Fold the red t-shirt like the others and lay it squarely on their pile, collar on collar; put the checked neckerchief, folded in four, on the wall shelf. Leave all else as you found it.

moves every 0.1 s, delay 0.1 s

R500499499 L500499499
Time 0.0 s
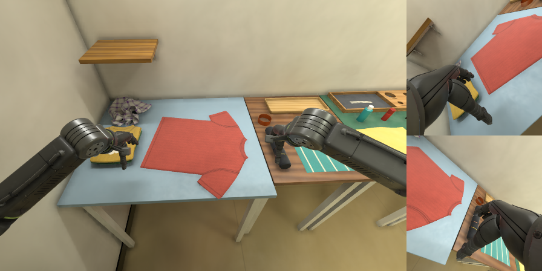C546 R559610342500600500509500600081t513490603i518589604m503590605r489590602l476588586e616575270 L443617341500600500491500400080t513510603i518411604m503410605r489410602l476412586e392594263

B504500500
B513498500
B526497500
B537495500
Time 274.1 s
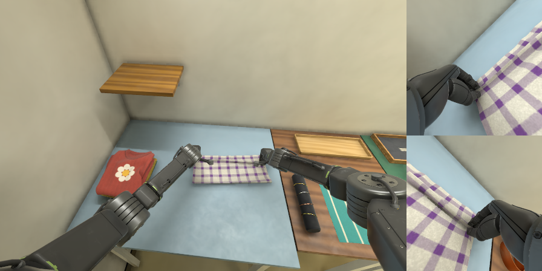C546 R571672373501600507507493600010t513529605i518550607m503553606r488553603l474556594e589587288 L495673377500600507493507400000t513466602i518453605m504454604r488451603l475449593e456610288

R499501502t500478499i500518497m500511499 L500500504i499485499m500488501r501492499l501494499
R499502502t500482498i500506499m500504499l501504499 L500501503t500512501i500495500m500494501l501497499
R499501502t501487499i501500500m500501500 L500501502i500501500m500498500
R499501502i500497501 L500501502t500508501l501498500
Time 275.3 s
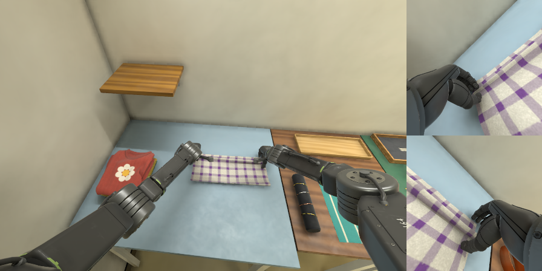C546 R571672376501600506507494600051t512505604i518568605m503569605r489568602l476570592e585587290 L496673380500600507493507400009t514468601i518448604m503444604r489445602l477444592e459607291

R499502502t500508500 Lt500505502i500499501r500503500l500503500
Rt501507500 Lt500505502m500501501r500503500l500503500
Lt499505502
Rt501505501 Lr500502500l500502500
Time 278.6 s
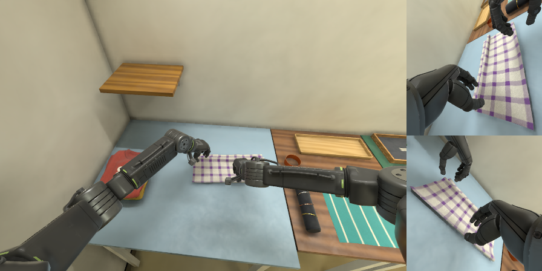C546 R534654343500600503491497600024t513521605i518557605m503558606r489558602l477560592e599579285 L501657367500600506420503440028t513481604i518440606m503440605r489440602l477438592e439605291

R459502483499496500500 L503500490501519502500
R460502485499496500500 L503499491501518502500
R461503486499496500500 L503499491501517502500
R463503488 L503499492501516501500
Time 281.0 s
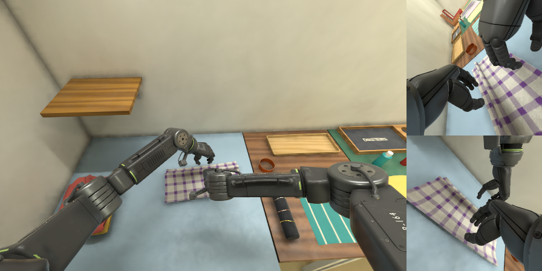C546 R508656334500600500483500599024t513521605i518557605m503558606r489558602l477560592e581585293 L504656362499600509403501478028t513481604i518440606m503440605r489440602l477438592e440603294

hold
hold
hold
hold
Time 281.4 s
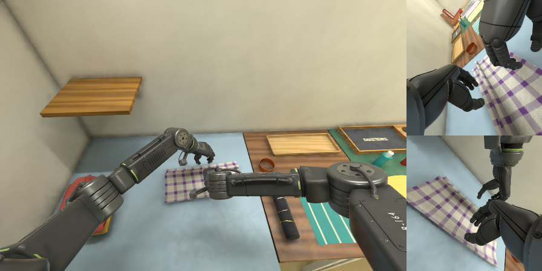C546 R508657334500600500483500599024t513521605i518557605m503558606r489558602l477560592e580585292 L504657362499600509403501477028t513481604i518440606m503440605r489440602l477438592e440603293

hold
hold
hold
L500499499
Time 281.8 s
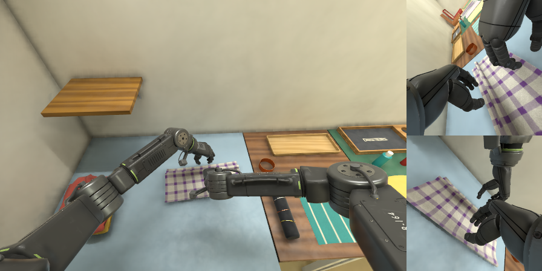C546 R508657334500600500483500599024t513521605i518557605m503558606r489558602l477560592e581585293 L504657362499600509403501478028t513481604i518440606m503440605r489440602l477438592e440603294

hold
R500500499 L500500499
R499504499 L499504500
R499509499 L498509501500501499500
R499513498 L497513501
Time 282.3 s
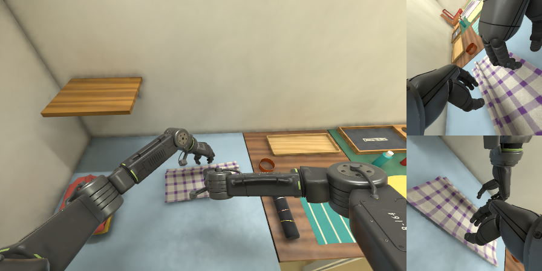C546 R508657334500600500483500599024t513521605i518557605m503558606r489558602l477560592e580585293 L504657362499600509403501478028t513481604i518440606m503440605r489440602l477438592e440603294

R498516498 L496516501501501498500
R498517498500501500500 L496518500501502498500
R498518499 L496518500501502498500
R498518498 L497518499501502498500
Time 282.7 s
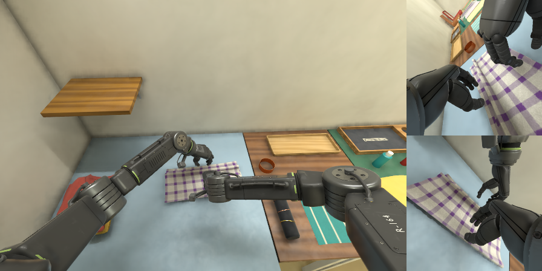C546 R507662334500600500483500599024t513521605i518557605m503558606r489558602l477560592e579588291 L503662363501600509402503479028t513481604i518440606m503440605r489440602l477438592e442603294

R499517499 L498517499501502498500
R500516499 L499516498
R500514499 L500515497
R500512499e495505499 L500512495
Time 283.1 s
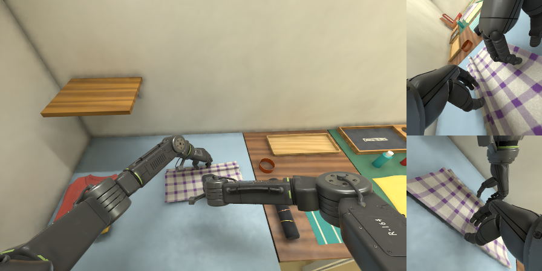C546 R507667334500600499484501599024t513521605i518557605m503558606r489558602l477560592e577592290 L502668363504599510402505481028t513481604i518440606m503440605r489440602l477438592e445604293

R500510498e495504499 L500510494500500500500
R500509499e496503499 L501507494
R500506499e497503499 L501505495
R500504499e498502499 L501503496
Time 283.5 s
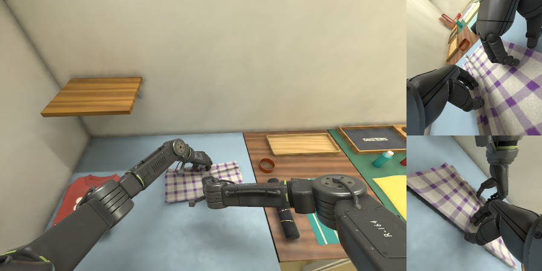C546 R507671334500600499484501599024t513521605i518557605m503558606r489558602l477560592e575593290 L502672362504599510402506482028t513481604i518440606m503440605r489440602l477438592e446605292

Re499501500
hold
hold
hold
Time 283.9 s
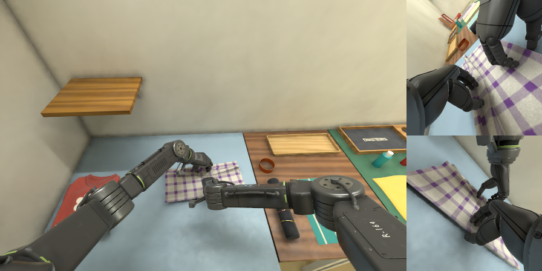C546 R507672334500600500484501599024t513521605i518557605m503558606r489558602l477560592e575594290 L502672361504599510402506482028t512481604i518440606m503440605r489440602l477438592e446606292

hold
hold
R501499500
hold
Lt502499501
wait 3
Rt500502500m500499500l500499500 Lt502497500i500502500
Rt500506500i500496500m500494500r500495500l500495500 Lt501493500i500506500m500505500r500504500l500505500
L500501498499500500500
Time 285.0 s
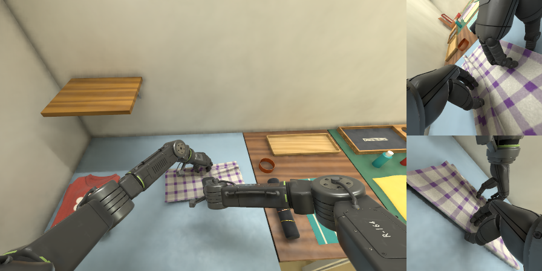C546 R507672334500600500484500599023t513522605i518557605m503557606r489558602l477559592e575594290 L502672361504599510402505482027t512480605i518441606m503440605r489440602l477438592e446606292

Rt500506500i500496500m500494500r500495500l500495500 Lt500493499i500506499m500505500r500505500l500505500
R500500498t500505500i500495500m500494500r500495500l500495500 L500501498499500501500t500493499i500506499m500505500r500505500l500505500
Rt500505500m500494500r500495500l500495500 Li500506500m500505500l500505500
Rt500505500i500495500m500494500r500495500l500495500 Lm500505500r500504500l500505500
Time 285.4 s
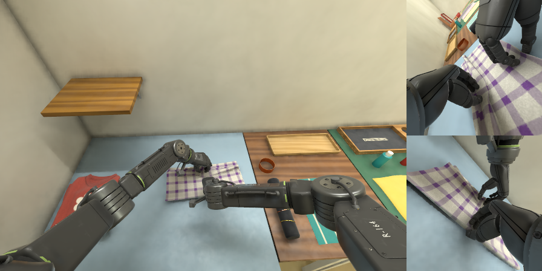C546 R507672334500600500484501599009t513529605i518552605m503550606r489551602l477553592e575594290 L502672361503600509402505481012t512473604i518449605m503447605r489446602l477445592e447605293

R501499498t500506500i500495500m500494500r500495500l500495500 L501500499500500501500t501496500i500504500m500505500r500505500l500505500
Rt500506500i500495500m500494500r500495500l500495500 Lt501496500i500506500m500505500l500505500
Rt500506500i500495500m500494500r500495500l500495500 L500500499499500501500t501495500i500506500m500505500r500505500l500506500
Rt500507499i500495500m500494499r500495500l500495500 L500500499499500501500t501494500i500506500m500505500r500505500l500506500
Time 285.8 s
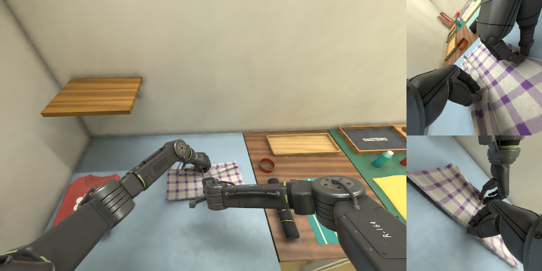C546 R507672334500600500484500599000t513534605i518546606m503543606r489545602l477547592e575594290 L502672361502600509402504481004t512470605i518453606m503453605r489451602l477451592e447605293

Ri500494499r500494500l500495500 Lt501494500i500508498m500505500r500505500l500506500
R500500498t500504499i500492498l500495500 L500500499499500501500t501493500m500506500r500505500l501506500
Rt500511497i500495498 Lt500494499m500507499r500505500
Rt501519494i499491497m501494497 L500501499499500502500t501491497i499505498m500504498r500506500
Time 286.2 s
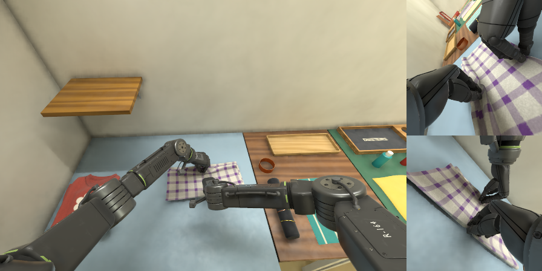C546 R507672333500600500484500599000t513534606i518545606m503541607r489539602l476541592e575594290 L502672361501600508402503481000t513468606i518459605m503456607r489457602l477458592e447605293

Rt502527489i498487494m501491495 Lt501482494i499508497m501506497
Rt503529488i498486494 L500501498500500501500t502475490i498511495m501507496
Lt502474489i498512494m501508496
hold
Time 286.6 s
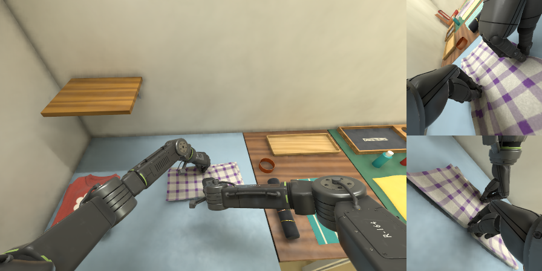C546 R507672333500600500484500599000t513536605i517546606m502540606r489539602l476540592e575594290 L502672361500600507402501481000t512465605i519461604m503457606r489462602l477460592e448604294

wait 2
R500497499 L499497498
R500493499 L499493498
R500489498 L500489498
R500486498 L500485498
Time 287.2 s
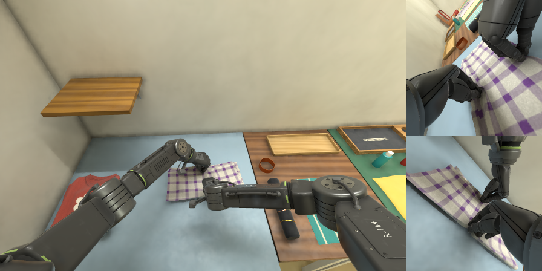C546 R507671333500600499484501599000t513537605i517546606m502540606r489539602l476540592e576593290 L502672361500600507402501481000t512465605i518461604m503457606r489462602l477460592e447605293

R501484498 L500483498
R500483497 L499482499
R501483498e504490504 L500483499
R500483498e504490504 L500483499
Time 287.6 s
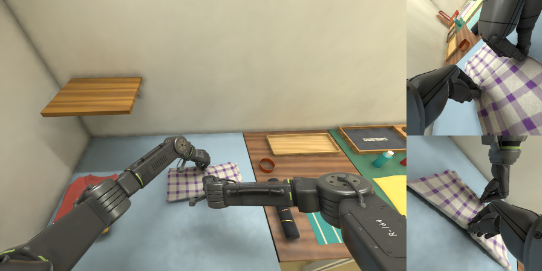C546 R507667333500600500484500599000t513537605i517546606m502540606r489539602l476540592e577591290 L502667361500600507402501481000t512465605i518461604m503457607r489462602l477460592e444604293

R500485498e503491504 L500485499
R500488498e503493503 L500487499
R500491498 L500491499
hold
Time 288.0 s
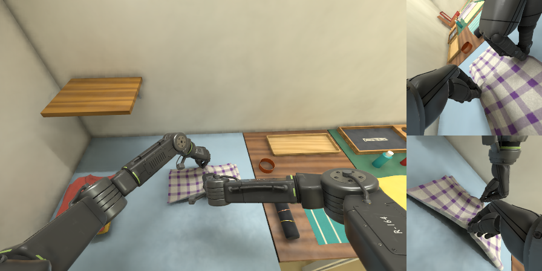C546 R507662332500600500484500599000t513537605i517546606m502540606r489539602l476540592e579589291 L502663361500600507402501481000t512464605i518461604m503457607r489462602l477460592e442604293

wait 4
L500499498
L501499498
hold
hold
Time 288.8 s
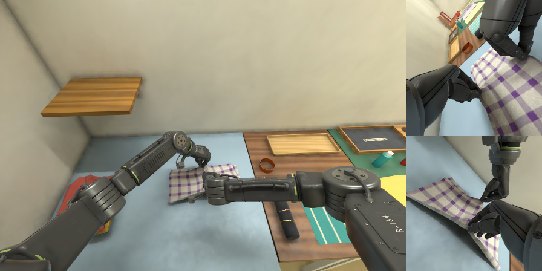C546 R507661332500600500484501599000t513537605i517546606m502540606r489539602l476540592e579588291 L502661361500600507402501481000t511464605i518461604m503457607r489462602l477460592e441604293

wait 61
L500501498
L500503497
L501506496
L501508496
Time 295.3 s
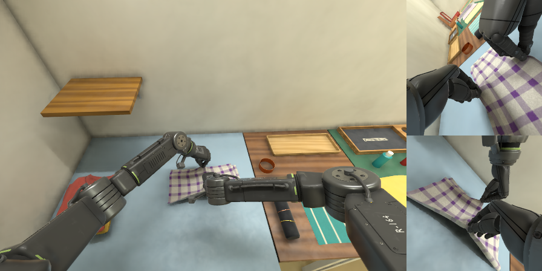C546 R507661332500600500484501599000t513537605i517546606m502540606r489539602l476540592e579588291 L502662361500600507402501481000t511464605i518461604m503456607r489462602l477460592e442604293

L501509495
L500509495
L500508495
L500507496
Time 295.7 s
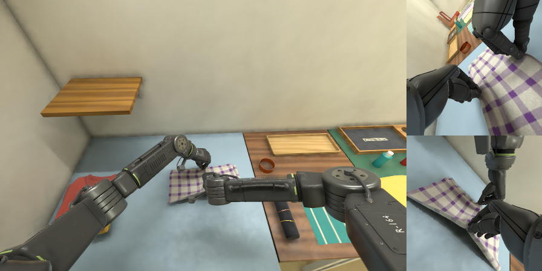C546 R507661332500600500484501599000t513537605i517546606m502540606r489539602l476540592e579588291 L503665360500600507402501481000t511464605i518461604m503456607r489462602l477460592e442605292

L501504497
hold
hold
hold
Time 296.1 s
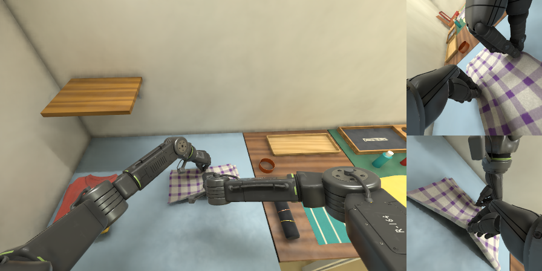C546 R507661332500600500484501599000t513537605i517546606m502540606r489539602l476540592e579588291 L503667359500600507402501481000t511463605i518461604m503456607r489462602l477460592e443605292

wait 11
L500499501
L500498504
L500498507
L499497509
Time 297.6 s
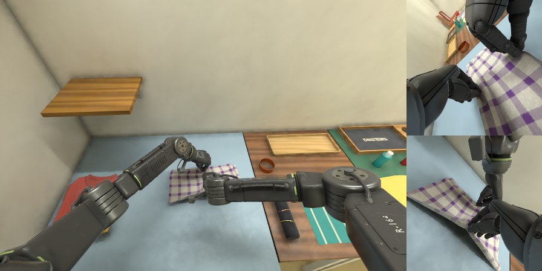C546 R507661332500600500484501599000t513537605i517546606m502540606r489539602l476540592e579588292 L503667359500600507402501481000t511463605i518461604m503456607r489462602l477460592e443605292

L499497509
L500497507
L500498504
hold
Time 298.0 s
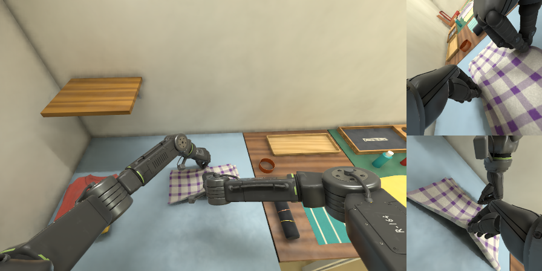C546 R507661332500600500484501599000t513537605i517546606m502540606r489539602l476540592e579588291 L503666362500600507402501481000t511463605i518461604m503455607r489462602l477460592e446603294

L500499500
hold
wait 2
Lt504479491i498511495m501509495r500499500l499499500
L500498499t503491496i500501499m501502497r499492501l499496500
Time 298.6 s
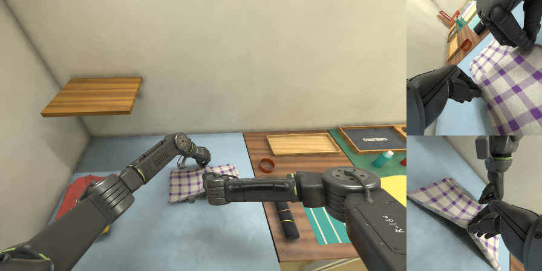C546 R507661332500600500484501599000t513537605i517546606m502540606r489539602l476540592e579588291 L503666363500600507402501481000t511463605i518461604m503455607r489462602l477460592e447603295

Lt502509499i500488501m501491498r499484501l498483501
Lt502519500i500480501m501485498r500480500l499481501
Lt502521500i500485500m501484499r501487500l501482500
Lt501514501i499487500m500490500r501492499
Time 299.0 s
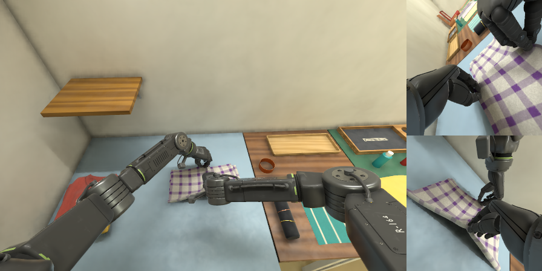C546 R507661332500600500484501599000t513537605i517546606m502540606r489539602l476540592e579588291 L503666363500600507402501481013t512473604i518449606m503445605r489445603l475444593e447603295

Lt500506500m500497500r501495500
Li499496500
Lr500498500
Ll500500499
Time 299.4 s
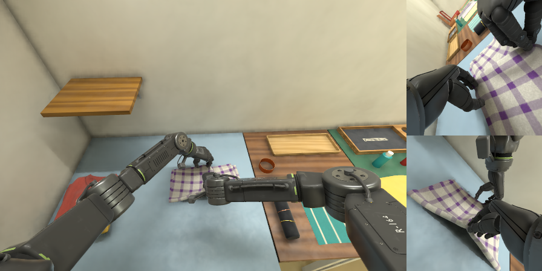C546 R507661332500600500484501599000t513537605i517546606m502540606r489539602l476540592e579588291 L503666363500600507402501481030t513482604i517440605m503439605r490439602l477438592e447603295

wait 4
L500499498
L500499497
L501499495500500499500
L502500492500501499500
L503500491
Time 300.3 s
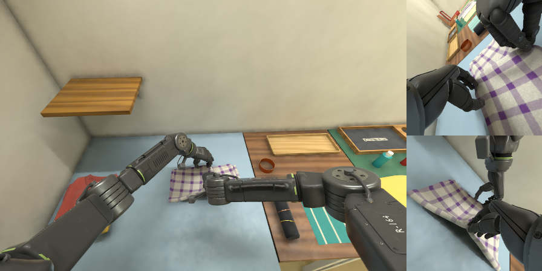C546 R507661332500600500484501599000t513537605i517546606m502540606r489539602l476540592e579588291 L503666363500600507402502481030t513482604i517440605m503439605r490439602l477438591e446603295

L503501491501501499500
L503502492501501498500
L503503493
L502503495
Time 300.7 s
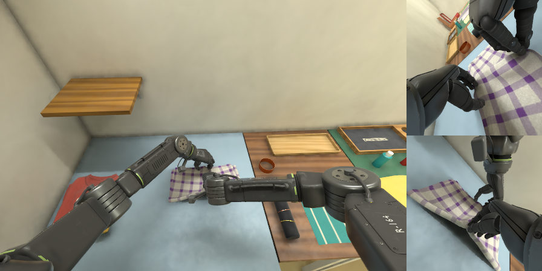C546 R507661332500600500484501599000t513537605i517546606m502540606r489539602l476540592e579588291 L504667360502600508402503482030t513482604i517440605m503439605r490439602l477438591e445605293

L501504496
L500506497
L500508498
L500509498
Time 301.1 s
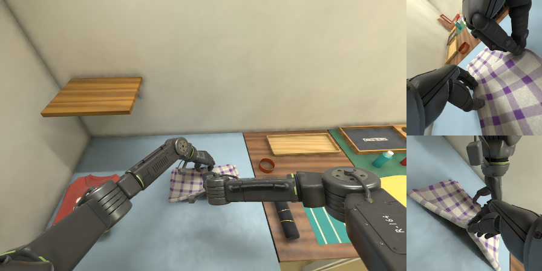C546 R507661332500600500484501599000t513537605i517546606m502540606r489539602l476540592e579588291 L504668360503600508402504483030t513482604i517440605m503439605r490439602l477438591e445605292

L500510498
L500510498
hold
hold
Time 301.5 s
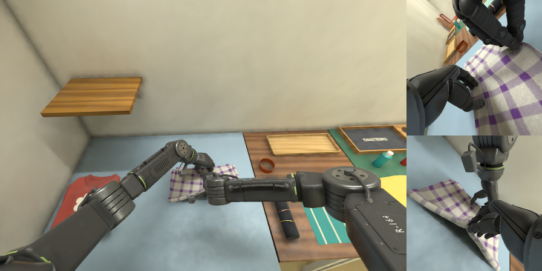C546 R507661332500600500484501599000t513537605i517546606m502540606r489539602l476540592e579588292 L504672360503600508402504483030t513482604i517440605m503439605r490439602l477438591e447606292

hold
hold
R501501499504500501500 L500498499
R501502499508500501500 L500496499
R501503498512500502500 L500494499
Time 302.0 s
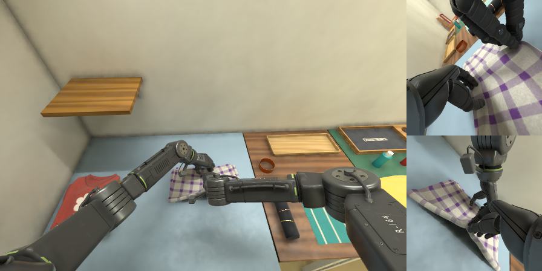C546 R507661332500600501484499599000t513537605i517546606m502540606r489539602l476540592e579588291 L504672360503600508402504483030t513482604i517440605m503439605r490439602l477438591e448606292

R500503497515500503500 L500492498
R500504496517500503500 L500491498
R501505496519500503500 L500490498
R500507496520500503500e500518487 L500491499500499500500
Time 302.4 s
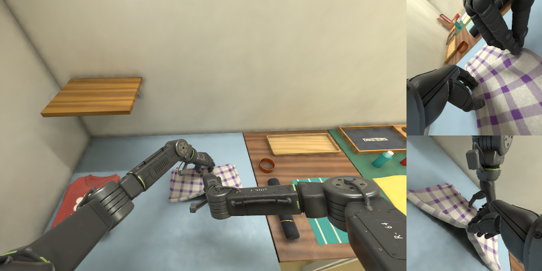C546 R507662332497598517484483597000t513537605i517546606m502540606r489539602l476540592e580592288 L504670359503600508402504483030t513482604i517440605m503439605r490439602l477438591e446606292

R500507496521500504500e498518487 L499491499500498500500
R500508496522500504500e496519487 L499492498499496500500
R500508496522500504500 L498493496499494500500
R500509496521500504500 L498493495499492499500
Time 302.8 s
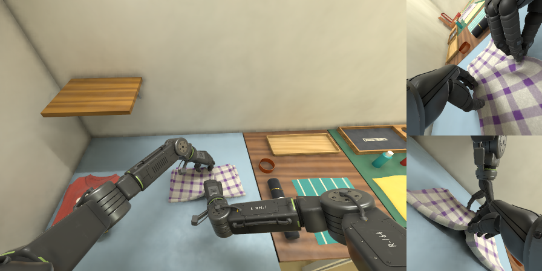C546 R507665332494592539485461591000t513537605i517546606m502540606r489539602l476540592e580598284 L504668359502600507402504480030t513482604i517440605m503439605r490439602l477438591e444606292

R500508497521500504500e492523482 L497494494500492499500e487502495
R500508496520500503500e492525478 L497494493500492499500
R500508496519500503500e492525476 L497495492499493499500
R500507497516500502500e492522478 L497496493499494499500
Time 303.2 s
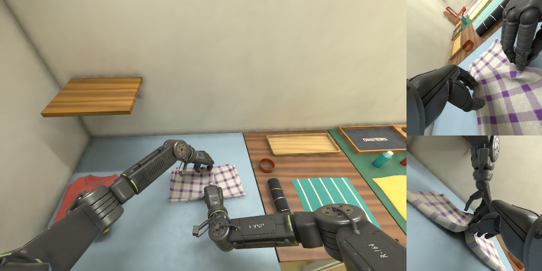C546 R507667332491582556487443581000t513537605i517546606m502540606r489539602l476540592e579605279 L503666358502600507404504473030t513482604i517440605m503439605r490439602l477438591e440607290

R501506497514500502500e492518482 L497497494499495499500
R501504498
R501503498505500501500 L499499497500498500500
R500501499
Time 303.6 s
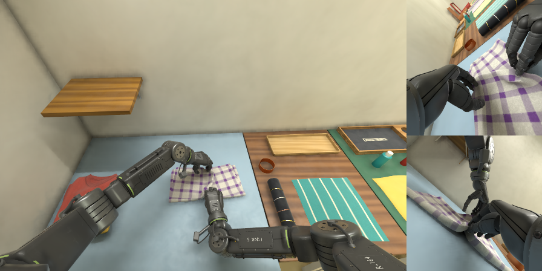C546 R507669332489572569488430571000t513537605i517546606m502540606r489539602l476540592e576611273 L502665356503600506406505466030t513482604i517440605m503439605r490439602l477438591e437608288

hold
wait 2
L500498496
L500497493
L501497490
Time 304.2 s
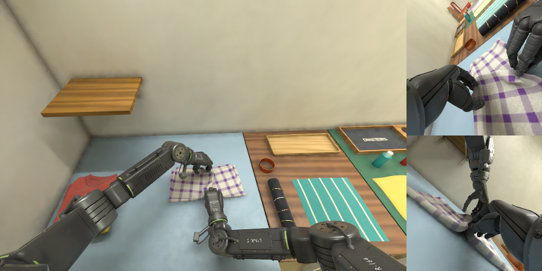C546 R507669332489571570489429570000t513537605i517546606m502540606r489539602l476540592e576612272 L502665356503600506406505466030t513482604i517440605m503439605r490439602l477438591e437608288

L501496489
L501496488
L502495487
L502496488
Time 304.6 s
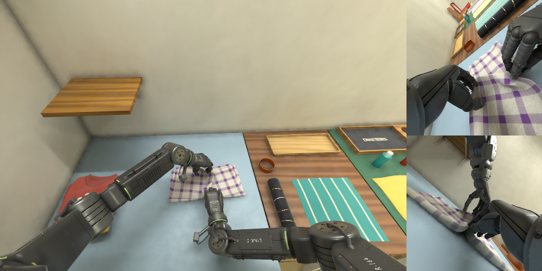C546 R507669332489571570489429570000t513537605i517546606m502540606r489539602l476540592e576612272 L503664353503600507406505466030t513482604i517440605m503439605r490439602l477438591e435609286

L502497489
hold
hold
L500499498
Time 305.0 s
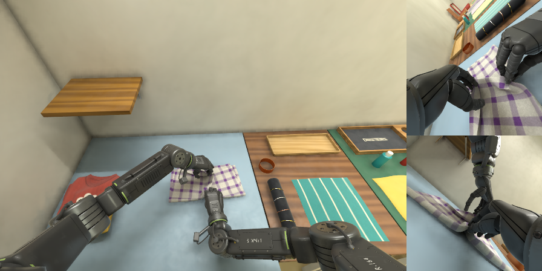C546 R507669332489571570489429570000t513537605i517546606m502540606r489539602l476540592e576612272 L503663350503600507406505466030t513482604i517440605m503439605r490439602l477438591e433610285

hold
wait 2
L500498500500496500500
L500497501499492500500
L499496503499488500500
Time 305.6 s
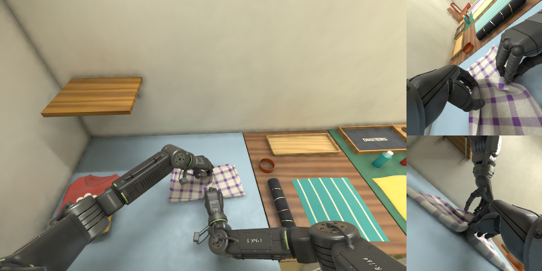C546 R507669332489571570489429570000t513537605i517546606m502540606r489539602l476540592e576612272 L503663350503600506407505464030t513482604i517440605m503439605r490439602l477438591e432610285

L499496503499486499500
L499497504499484499500
L499497505499482499500
L499497506499480499500
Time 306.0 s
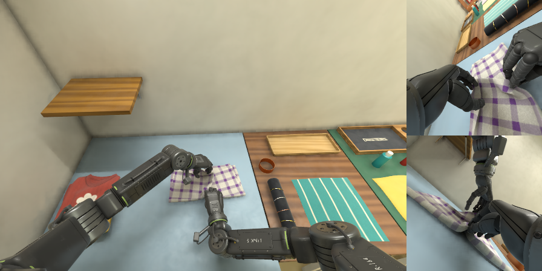C546 R507669332489571570489429570000t513537605i517546606m502540606r489539602l476540592e576612272 L503662351502600505413505450030t513482604i517440605m503439605r490439602l477438591e432611283

L499498506498479499500
L499498506498478499500
L500498507499477499500
L500499507499476500500
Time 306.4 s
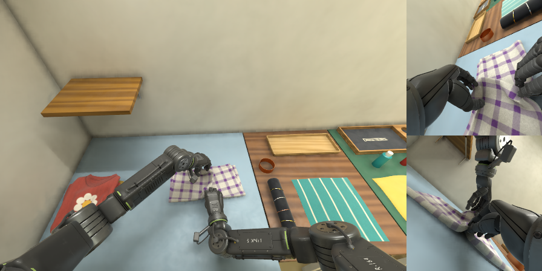C546 R507669332489571570489429570000t513537605i517546606m502540606r489539602l476540592e576612272 L502662353503600503427504431030t513482604i517440605m503439605r490439602l477438591e434613281

L501500508499475500500
L502500509499475500500
L503502510500474500500
L503503510500474501500
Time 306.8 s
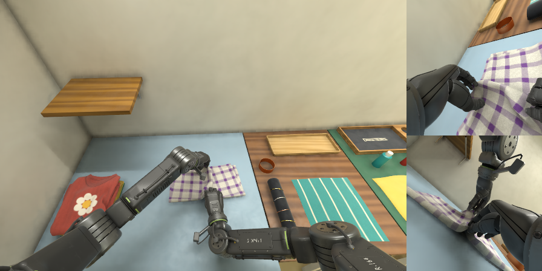C546 R507669332489571570489429570000t513537605i517546606m502540606r489539602l476540592e576612272 L503662356502600502449503414030t513482604i517440605m503439605r490439602l477438591e439616279

L504504510500473501500
L504505509500474501500
L504506507500474500500
L503507505500478501500
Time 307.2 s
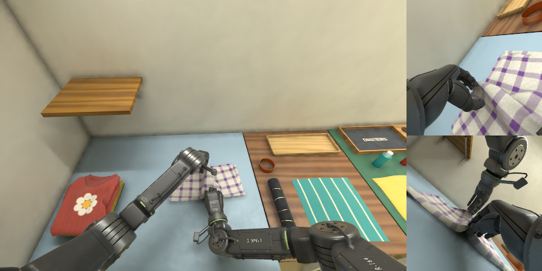C546 R507669332489571570489429570000t513537605i517546606m502540606r489539602l476540592e576612272 L504663360501600502475502403030t513482604i517440605m503439605r490439602l477438591e448618278

L502507502500482501500
L501508500
L500509500
L499510499501498500500
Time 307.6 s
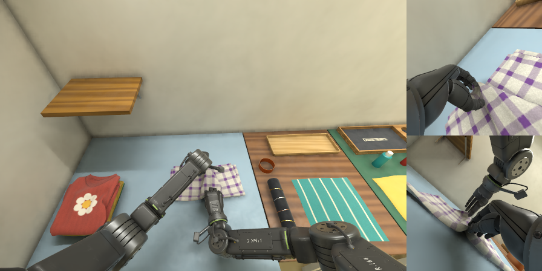C546 R507669332489571570489429570000t513537605i517546606m502540606r489539602l476540592e576612272 L504666361500600502494502400030t513482604i517440605m503439605r490439602l477438591e455618277

L499511499i500499500
L500511498
L500511499
L500510499
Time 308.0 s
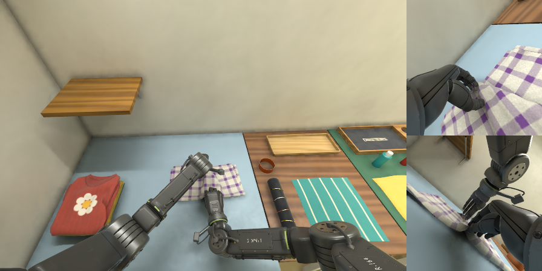C546 R507669332489571570489429570000t513537605i517546606m502540606r489539602l476540592e576612272 L504670361500600503495503400030t513482604i517440605m503439605r490439602l477438591e456618277

L500509499
L500506499i501498500
Lm500501500
hold
